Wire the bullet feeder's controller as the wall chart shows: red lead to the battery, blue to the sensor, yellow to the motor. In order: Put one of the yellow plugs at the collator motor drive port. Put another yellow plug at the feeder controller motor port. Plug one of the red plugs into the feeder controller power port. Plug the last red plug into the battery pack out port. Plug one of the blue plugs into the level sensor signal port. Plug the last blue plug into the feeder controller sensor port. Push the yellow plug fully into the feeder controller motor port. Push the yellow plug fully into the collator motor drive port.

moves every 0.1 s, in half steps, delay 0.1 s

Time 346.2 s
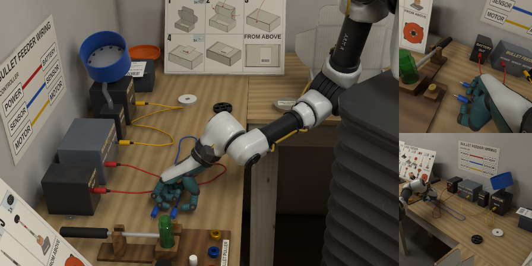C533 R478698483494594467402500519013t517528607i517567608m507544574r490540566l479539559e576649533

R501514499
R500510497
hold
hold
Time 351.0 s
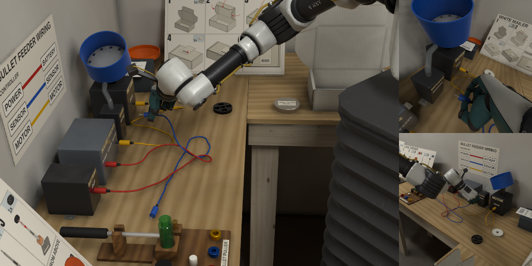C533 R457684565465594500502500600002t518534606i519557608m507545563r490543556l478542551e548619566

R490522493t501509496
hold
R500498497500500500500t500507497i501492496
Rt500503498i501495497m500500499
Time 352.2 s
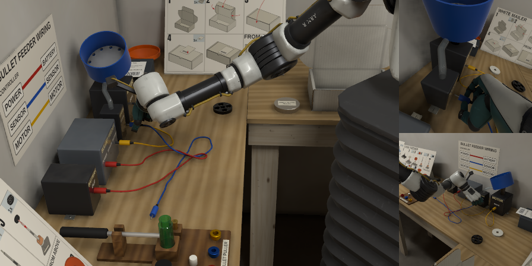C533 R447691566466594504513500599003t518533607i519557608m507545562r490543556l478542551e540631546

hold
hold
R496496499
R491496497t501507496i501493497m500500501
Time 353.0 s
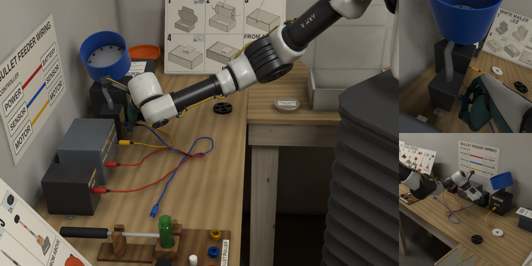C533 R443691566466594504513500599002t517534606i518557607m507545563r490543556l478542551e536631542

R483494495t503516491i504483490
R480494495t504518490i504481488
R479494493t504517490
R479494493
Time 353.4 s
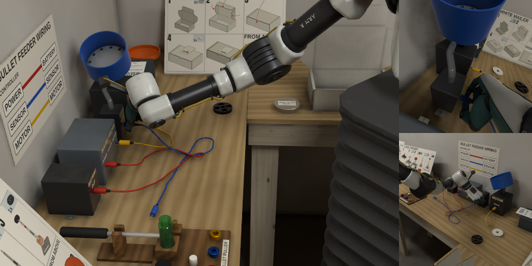C533 R442690566466594505513500599001t517535605i518558607m507545563r490543556l478542551e535631540

R481492490
hold
R489494494
R496494496
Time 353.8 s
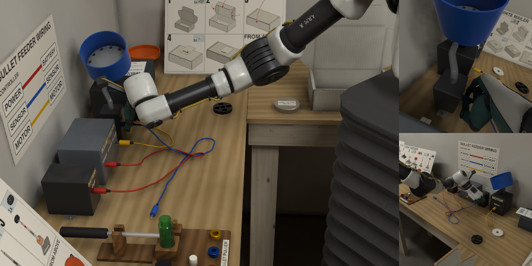C533 R441691566467594505513500599000t516536605i518558607m507545563r490543556l478542551e533631539

R501496499
R504496499
hold
R503496497
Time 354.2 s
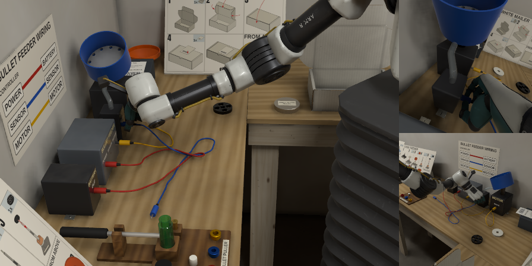C533 R442691566466594504513500599001t517536605i519558607m507545563r490543556l478542551e535631541

hold
hold
Rt501512494i502487493
R503494497t500504498i501495498
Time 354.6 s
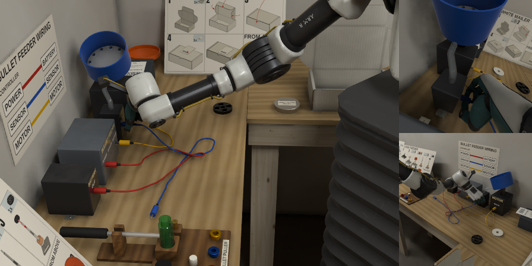C533 R442691566466594504512500599001t518535605i519557607m507545563r490543556l478542551e535631542

R501492499t500499500i499501500
R501488499t500497500i498502499
R508476500500492500500t500495500i499504499
R518464498501482501500t500492500i499508499m500499505r500498504l500498504
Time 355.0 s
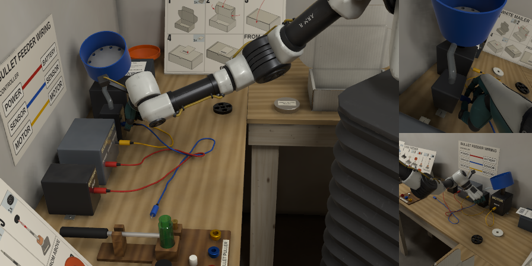C533 R442690566466594504512500599003t518534606i519560608m507545563r490543556l478542551e536630542

R528456488500474500500t500495501m500499506l500499503
R532456473500468500500i499504500m500500506r500498507l501498506
R532466450500464500500m499500506r500500504l500500503
R532480430499462499500m499499505r500500504l500500503
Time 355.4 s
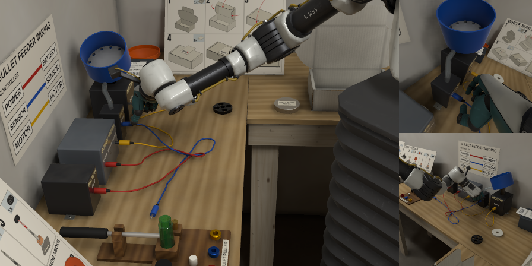C533 R447682563465594498493499600013t518527606i518567607m507544569r490541562l478540556e543624557

R531488416499462499500r500500502l500500502
R529494411499460499500m500500502r500500502
R528496408500460500500r500500502
R528496408500460500500l501500501
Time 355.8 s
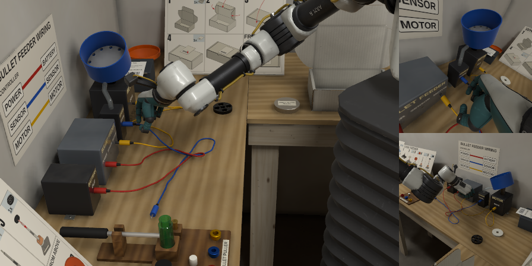C533 R454680545468594488466500594013t518527606i518567607m506543574r490541565l478540558e549622564

R530494406500460500500r500499501
R528494408500460500500
R527496409500462500500l500499501
R527496406499462499500
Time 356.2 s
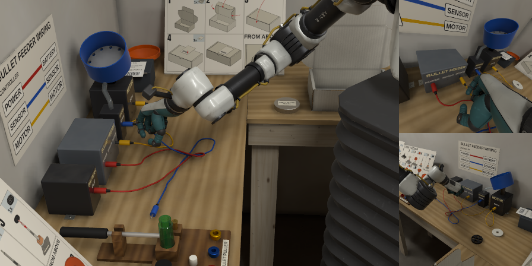C533 R460679527472594480441499581013t518527606i518567607m506544574r490540566l479540559e555628561

R527496406499462499500
R527494409499460501500
R527496409499460501500
R526502413500460500500
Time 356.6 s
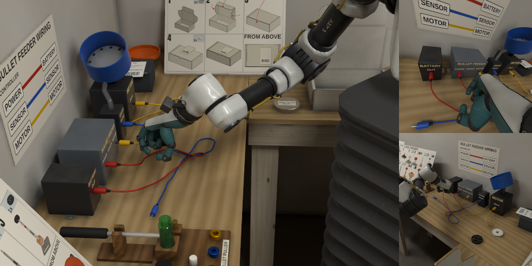C533 R465679508479594473421500562013t518527606i518567607m506544574r490540566l479539560e561637553

R520516422500460500500
R513532435500462500500
R508550455500464500500
R501556470500468500500
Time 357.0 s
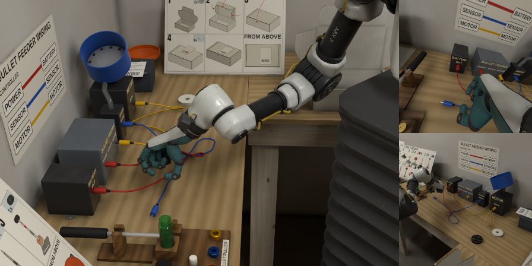C533 R469684493487594469407500538013t518527606i518567607m506544574r490540566l479539560e567644543

R498554482497474500500
R498542487497480500500
R500524494500488500500
R500508497
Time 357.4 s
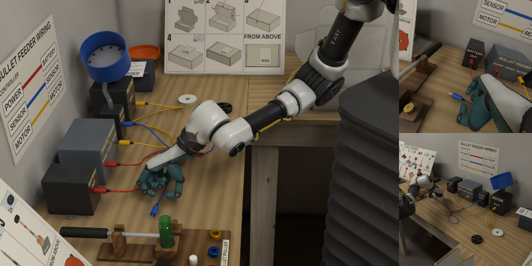C533 R469694489493594466402500521013t518527606i518567607m506544574r490540566l479539560e568645540

hold
hold
hold
R489504489
R479512479500502500500
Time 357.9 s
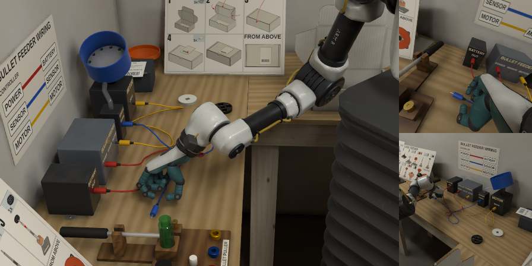C533 R469695489493594467402500520013t518527606i518567607m506544574r490540566l479539560e568646539

R480518478
R489518486
R496518496
R500516497
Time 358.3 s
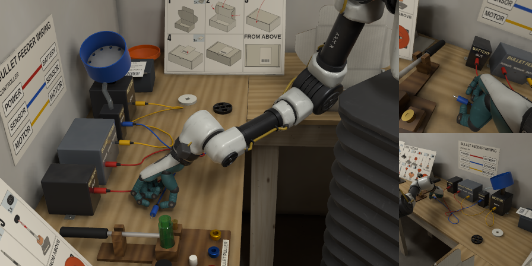C533 R466698486493594467402500521013t518527606i518567607m506544574r490540566l479539560e566648533

R501514499
R501510499
hold
Rt499500500
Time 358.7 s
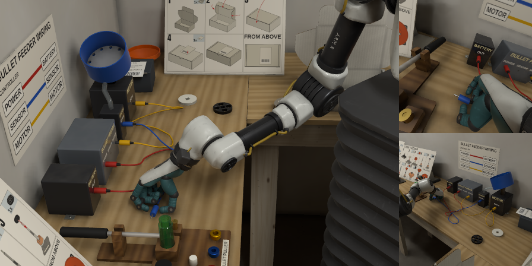C533 R465701486493594466402500521013t518527606i518567607m506544574r490540566l479539560e566648531

hold
Rt499500501
hold
Rt499504501i500496501
hold
Rt500504500i501495500
Rt500503500i501495500
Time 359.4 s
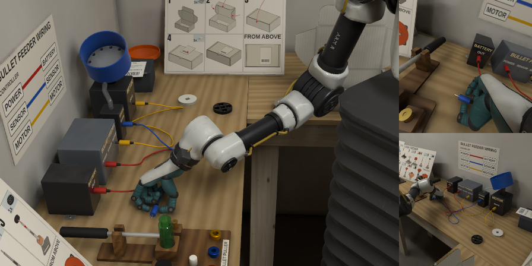C533 R465701486493594466402500521009t518529606i518564608m506544574r490540566l479539560e566648531

Ri501495500
Rt499498500i500495500
Rt499496500i500495500
Rt499498500i499500500
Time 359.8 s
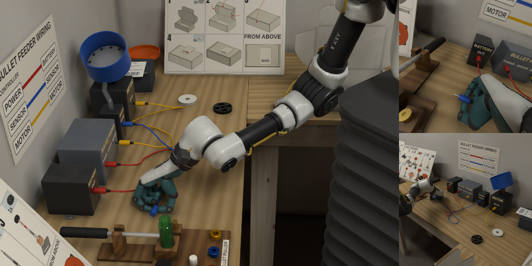C533 R465701486492594466402500521005t518532606i519559608m506544574r490540566l479539560e566648531

Rt500504499i500497498m500500499r500500499l500501499
Rt500509497i501494496m500500497r500500497l501500497
Rt501511496i502491495
Rm500500497r500500497l501501497
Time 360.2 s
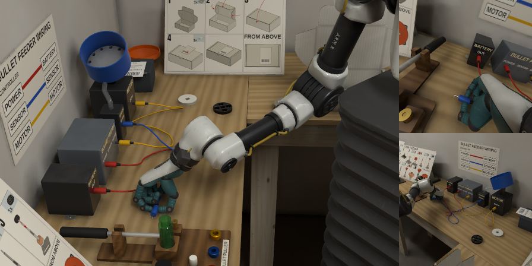C533 R465702486493594466402500521003t518532605i519557607m506544573r490540565l479539559e566648531

R500488500500502500500t501509497i502490496m500500497r500500497l501500497
R500466500m500500497r500500497
R500446500500508500500t500507497i501491496m500500497r500500497l500500498
R501438501500518497500t500504498i500494497m500500497r500500497l500500498
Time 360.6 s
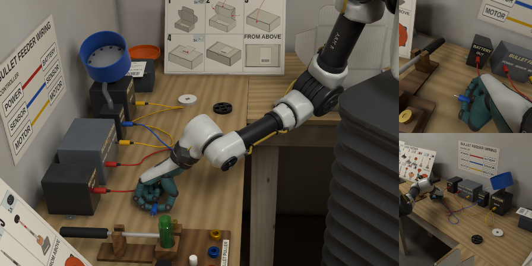C533 R465699486492594466402500522001t518534606i520557608m506544569r490540561l479539555e566648532

R501434504500528497500t500503498i500496497m500500497l500500498
R502432507499536499500t501504498i501494497m500500497r500501498l500501498
R500438514499538499500t501505497i502493496m500500497
R499450521500538497500t501506497i502492496m500501498
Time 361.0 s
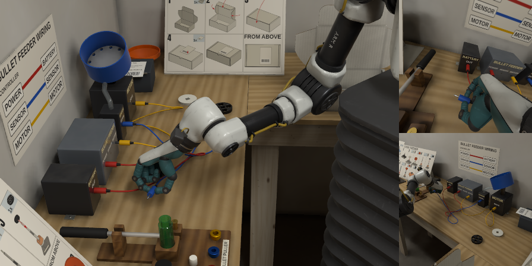C533 R465686487487594468408501539002t518534606i519557608m506544565r490540558l479540552e565648533

R495460534500538497500t500507496i501491495r499501499l500501499
R494474544499540499500t501508495i501490494m500501499
R492484554499540499500t501507496i501491495r500501499l500501499
R492492560499538499500t501508496i502490495r500502499
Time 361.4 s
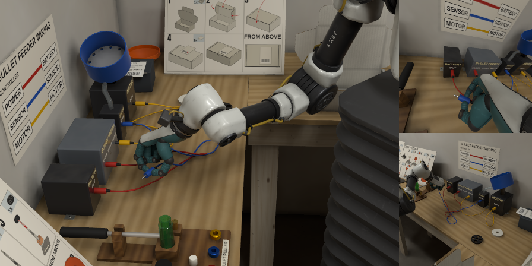C533 R464678494480594471422503563002t518534606i518557608m506545563r490541557l478541551e562647533

R492496565500538497500t500505498i501493497
R494498564500538497500t500502499i501495498
R492498562499538499500
R491496564499538499500t500503498i501495497
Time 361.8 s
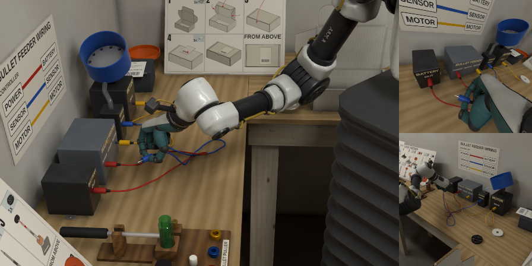C533 R462678507474594476442505581002t518534606i518557608m506545563r490543556l478542551e558643540

R491496564499540499500
R491498561499538499500
R491504552499536499500
R488510541499532499500
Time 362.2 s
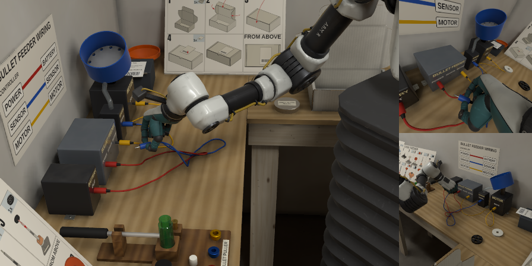C533 R460678521469593482466507594002t518534606i519557608m506545563r490543556l478542551e553639545

R486516528500530500500
R485522519500530500500
R483530509499528499500
R482536504499528499500
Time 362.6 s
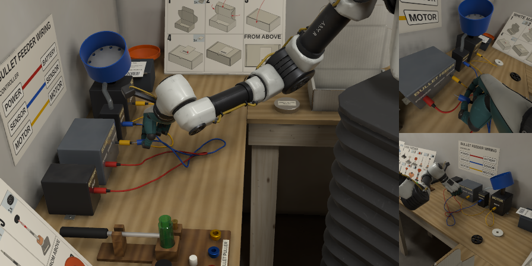C533 R457681528466593489488508599002t518534606i519557608m506545563r490543556l478542551e550639542

R483536500500526500500
R486530497500520500500
R491518497500514500500
hold
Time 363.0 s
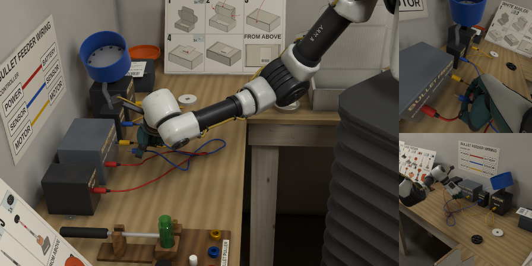C533 R453689529466594494506509599002t518534606i519557608m506545563r490543556l478542551e545641532

R501498499
hold
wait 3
R503496500
hold
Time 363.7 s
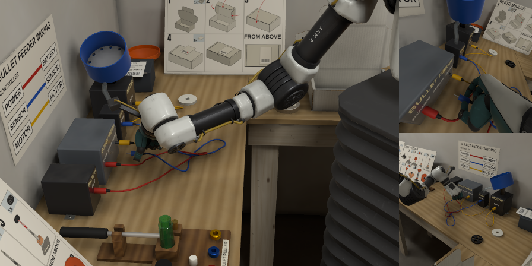C533 R452690529465594495509509599002t518534606i519557608m506545563r490543556l478542551e544641530

hold
hold
R486496500500502500500
R472496500500504500500
R466498500500504500500
